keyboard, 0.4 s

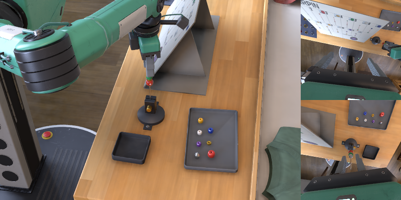R -33 866 1016, 1 100 0, 18 0 -98, 30. L -29 681 1262, 0 100 0, -16 0 -99, 110. Camera 1901, -2 70 72, 100 3 0

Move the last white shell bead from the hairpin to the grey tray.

R> f8
